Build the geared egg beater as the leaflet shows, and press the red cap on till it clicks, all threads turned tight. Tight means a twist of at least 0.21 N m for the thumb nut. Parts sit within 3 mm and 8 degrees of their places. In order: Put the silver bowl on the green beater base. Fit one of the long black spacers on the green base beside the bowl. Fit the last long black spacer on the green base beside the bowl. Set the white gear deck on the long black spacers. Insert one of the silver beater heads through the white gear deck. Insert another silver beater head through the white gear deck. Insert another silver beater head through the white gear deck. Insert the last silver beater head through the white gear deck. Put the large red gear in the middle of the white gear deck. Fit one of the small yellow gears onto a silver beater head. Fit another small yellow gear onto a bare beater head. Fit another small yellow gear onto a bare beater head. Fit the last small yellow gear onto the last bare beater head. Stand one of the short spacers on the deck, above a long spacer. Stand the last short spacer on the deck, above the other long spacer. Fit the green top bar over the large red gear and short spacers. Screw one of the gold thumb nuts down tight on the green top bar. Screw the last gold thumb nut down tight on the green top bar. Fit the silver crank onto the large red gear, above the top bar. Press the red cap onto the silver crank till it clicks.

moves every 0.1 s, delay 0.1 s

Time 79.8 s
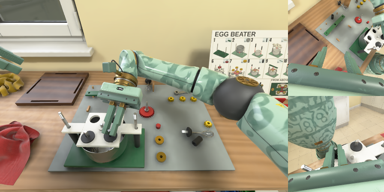C542 R477575299475543413404499528010e549550303 L409549341554579530548501412050e366539262 E500542

hold
hold
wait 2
R501499499
hold
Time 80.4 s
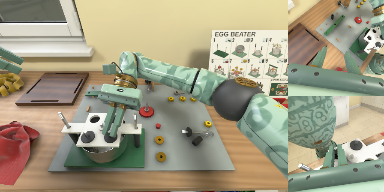C542 R477575299475543414404499528010e549550303 L409549341554579530548501412050e366539262 E500542

hold
hold
R500499500500500500516
hold
hold
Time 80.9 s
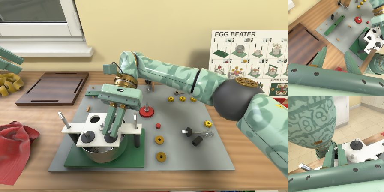C542 R477575299475543413404499528026e549549303 L409549341554579530548501412050e366539262 E500542

R500500499
hold
hold
hold
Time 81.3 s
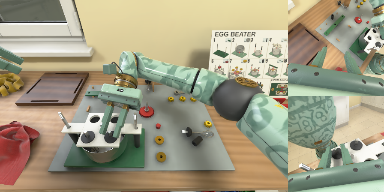C542 R477575299475543413404499528026e549550303 L409549341554579530548501412050e366539262 E500542

R504494513501502499504
R507490526503503498500
R507493530507507497500
R506499528510510495500
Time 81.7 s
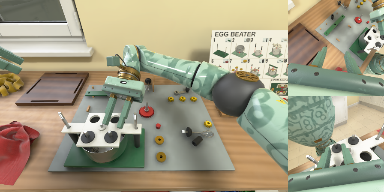C542 R479573308471548417406500533030e548544304 L409549341554579530548501412050e367539262 E500542

R507501526512512494500
R507502523513513493500
R509502520512513493500
R513502518511512492500
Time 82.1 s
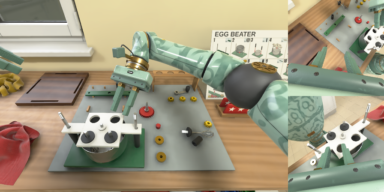C542 R483574318463565434414502550030e555541304 L409549341554578530548501412050e366539262 E500542

R516502515511512491500
R517502513511512491500
R519502511510512491500
R521501510510512490500
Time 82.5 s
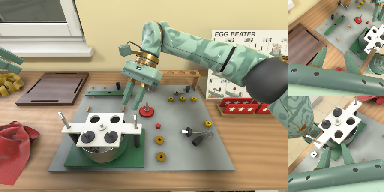C542 R490575324463579452425504566030e566537304 L409549341554578530548501412050e366539262 E500542

R523501509510512489500
R524501508509512489500e522494496
R524502507509512489500
R524502506509512489500
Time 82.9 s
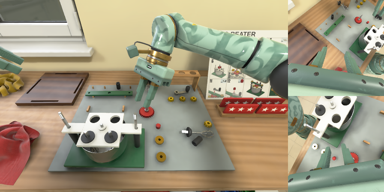C542 R501575328469590470439505579030e575534302 L409549341554578530548501412050e366539262 E500542

R524503504508512489500
R523504503507512488500
R523505501507511487500
R522506499507511487500
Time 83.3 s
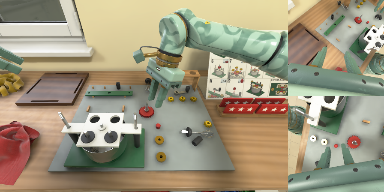C542 R511577329482597486455505589030e582530300 L409549341554579530548500412050e366539262 E500542

R520507498506512488500
R520508497505512488500
R519510495505512487500
R518511493505512486500
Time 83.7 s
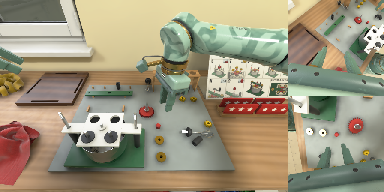C542 R519581328499600495474504596030e584527299 L409549341554579530548501412050e366539262 E500542

R517511491504512486500
R516513490504512486500
R515514489503512486500
R514514487502512486500
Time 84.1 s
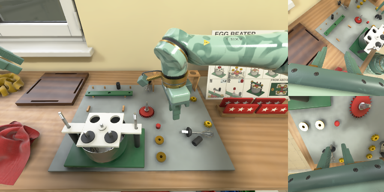C542 R526587324520598499493502600030e583525299 L409549341554579530548501412050e366539262 E500542

R513515486502512486500
R512514487502511487500
R507508492501507492500
hold
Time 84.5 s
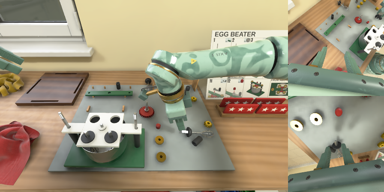C542 R531593319536593497508500600030e579525300 L409549341554579530548501412050e367539262 E500542

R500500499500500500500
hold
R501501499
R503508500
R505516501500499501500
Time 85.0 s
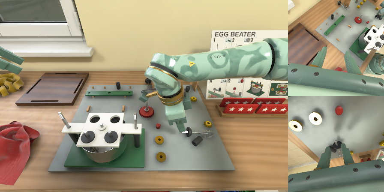C542 R532594319536593497508500600030e579527300 L409549341554579530548501412050e367539262 E500542

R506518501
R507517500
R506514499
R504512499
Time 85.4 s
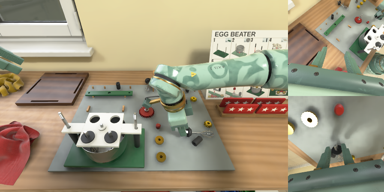C542 R534602319535593497508500600030e581531300 L409549341554579530548501412050e366539262 E500542

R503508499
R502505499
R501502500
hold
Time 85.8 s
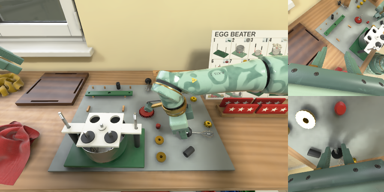C542 R535605319535593497508500600030e582533300 L409549341554579530548501412050e366539262 E500542

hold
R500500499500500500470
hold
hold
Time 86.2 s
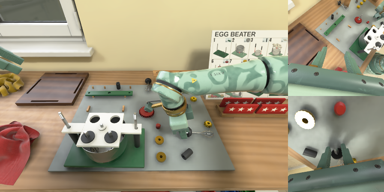C542 R535605319535593497508500600010e582533300 L409549341554579530548501412050e366539262 E500542

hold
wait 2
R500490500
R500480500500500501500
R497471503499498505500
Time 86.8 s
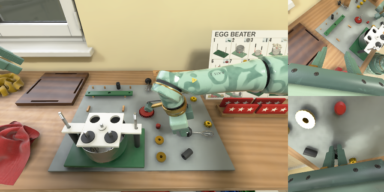C542 R535602319535594497508500600010e582531300 L409549341554579530548500412050e366539262 E500542

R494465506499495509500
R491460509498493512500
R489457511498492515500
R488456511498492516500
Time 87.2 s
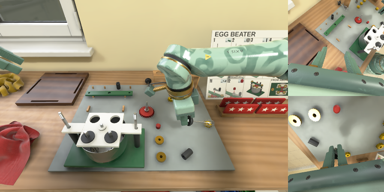C542 R532586322521598498499503600010e588524297 L409549341554579530548501412050e366539262 E500542

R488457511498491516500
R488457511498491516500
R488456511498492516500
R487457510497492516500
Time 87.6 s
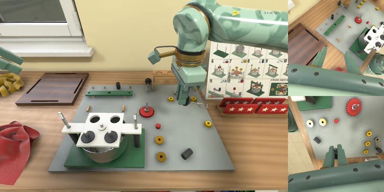C542 R527567327497600496485503599010e591519294 L409549341554579530548501412050e366539262 E500542

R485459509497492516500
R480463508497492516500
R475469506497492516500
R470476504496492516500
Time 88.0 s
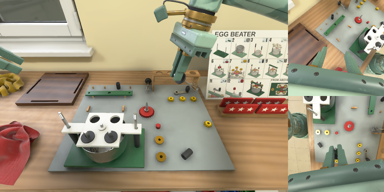C542 R519550332474596490472502596010e587517295 L409549341554579530548501412050e366539262 E500542

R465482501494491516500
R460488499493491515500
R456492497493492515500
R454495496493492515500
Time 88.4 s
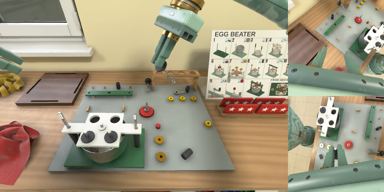C542 R503543332455586477459503591010e576521300 L409549341554579530548501412050e366539262 E500542

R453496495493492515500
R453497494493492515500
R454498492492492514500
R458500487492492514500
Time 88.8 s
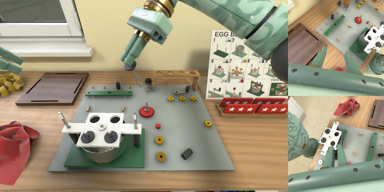C542 R483542331441571462447502585010e561527303 L409549341554579530548501412050e366539262 E500542

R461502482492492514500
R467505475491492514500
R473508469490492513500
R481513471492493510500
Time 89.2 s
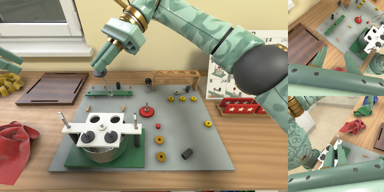C542 R466544322434553446437500577010e552537304 L409549341554579530548501412050e367539262 E500542

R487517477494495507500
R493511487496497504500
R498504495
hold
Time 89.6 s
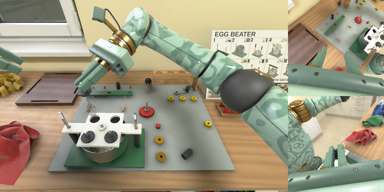C542 R461549314434542438432500573010e551545304 L409549341554579530548500412050e366539262 E500542

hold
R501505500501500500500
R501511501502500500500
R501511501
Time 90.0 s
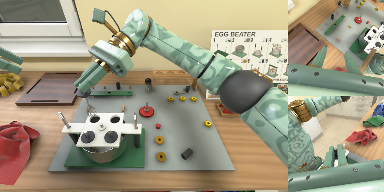C542 R461551314434542438432499573010e552546304 L409549341554579530548501412050e366539262 E500542

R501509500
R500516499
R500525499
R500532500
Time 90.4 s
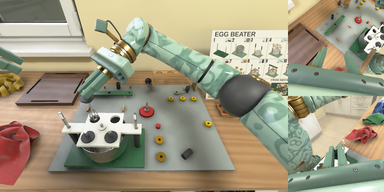C542 R461558315434543439432499573010e552550304 L409549341554579530548501412050e366539262 E500542

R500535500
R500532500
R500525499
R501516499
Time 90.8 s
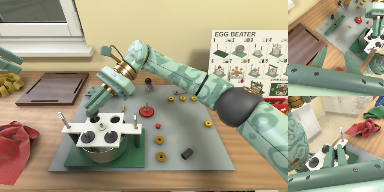C542 R461572315434543438432499573010e553557302 L409549341554579530548501412050e366539262 E500542

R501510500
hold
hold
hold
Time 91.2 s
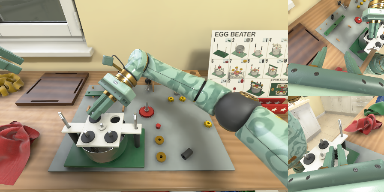C542 R461576315434543438432499573010e553558302 L409549341554579530548501412050e366539262 E500542

R500499499500500500516
hold
hold
hold
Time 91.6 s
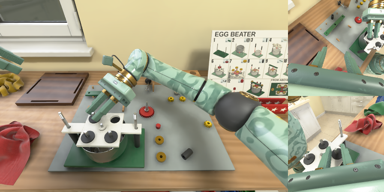C542 R461575315434543438432499573026e553558302 L409549341554579530548501412050e366539262 E500542

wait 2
R510495510502499499487
R519491519504498497500
R520493521508497494500
R517499519512495491500
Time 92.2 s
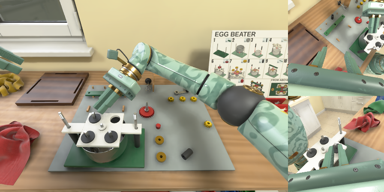C542 R468573321438550440430498571013e553551303 L409549341554579530548501412050e366539262 E500542

R514502518514494489500
R513503517514494488500
R513503517513494488500
R513503517513494489500
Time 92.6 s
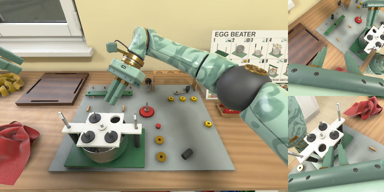C542 R474574329453571447423498564013e546540303 L409549341554579530548501412050e366539262 E500542

R512503517514494489500
R513503518515494489500
R513502518515494490500
R513502518515494490500
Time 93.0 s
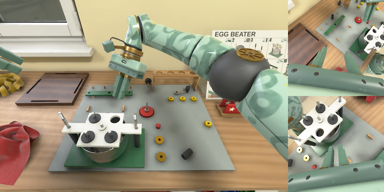C542 R480575337470587460417498556013e540532302 L409549341554579530548501412050e367539262 E500542

R513502519515494490500
R513501519515495491500
R512501519516494492500
R512502519516494492500
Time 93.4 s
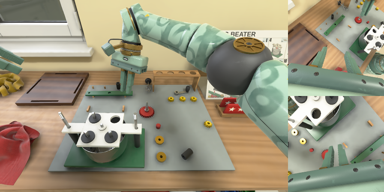C542 R485576345486597479412498548013e538528301 L409549341554579530548501412050e367539262 E500542

R512503519516494492500
R512504518516494492500
R511505517516494493500
R510506517516494493500
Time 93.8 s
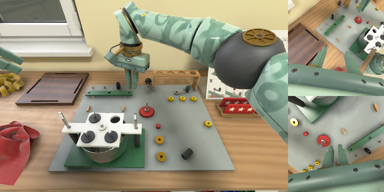C542 R491578353500600502408499539013e542525301 L409549341554579530548501412050e366539262 E500542

R510507517516493494500
R509508515516493494500
R509509515516494494500
R508509515516494493500
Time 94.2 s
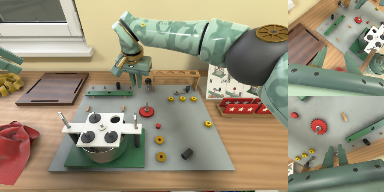C542 R495582361508596526405500530013e547524302 L409549341554579530548501412050e366539262 E500542

R508510515516493493500
R508510514516493494500
R508510514516493494500e510508503
R508510514516493494500e510507502
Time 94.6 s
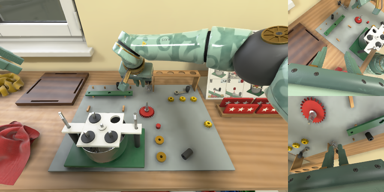C542 R498586367514586549402505520013e551526303 L409549341554579530548501412050e366539262 E500542

R507510514516493494500
R507510514516493494500
R507510513516493494500
R507510513517493494500
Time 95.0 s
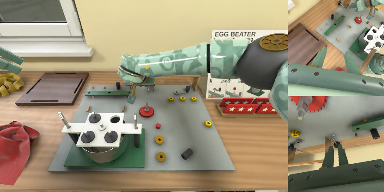C542 R502591373516571569401511511013e553529303 L409549341554579530548501412050e366539262 E500542

R506510513517493494500
R505509512515494494500
R503505506509496496500
hold
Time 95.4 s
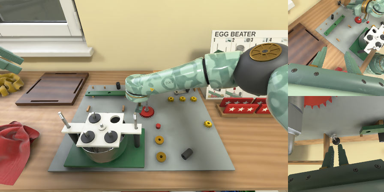C542 R504595378514554583402517505013e553532304 L409549341554579530548501412050e366539262 E500542

R501499500
hold
R501500501
R502504508
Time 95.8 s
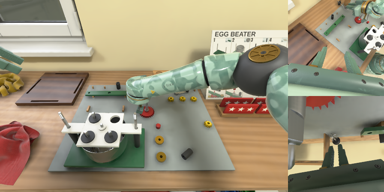C542 R504595379514554583402518505013e553532304 L409549341554579530548501412050e366539262 E500542

R503508516
R503510519501500501500
R503509518
R503509516
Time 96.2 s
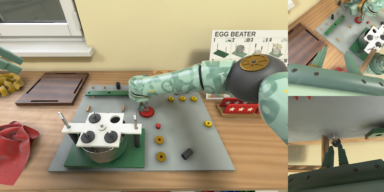C542 R505599386514553584402517506013e552538304 L409549341554579530548501412050e366539262 E500542

R503509515
R502508513
R502506510
R501504506
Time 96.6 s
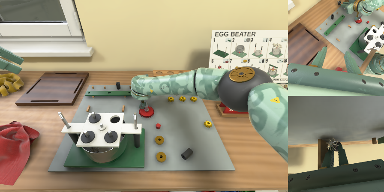C542 R507603392514553584402517506013e549544304 L409549341554579530548501412050e366539262 E500542

R501503504
hold
hold
R500499500500500500487
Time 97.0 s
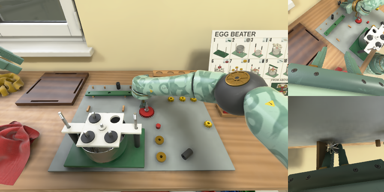C542 R507604393514553584402517505013e549545304 L409549341554579530548501412050e366539262 E500542

R500499500
hold
hold
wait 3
R499493496
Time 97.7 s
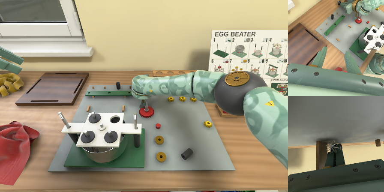C542 R507604394514553584402517506003e548545304 L409549341554579530548501412050e366539262 E500542

R498485493
R497479491
R496476490500499500500
R495466493500495502500
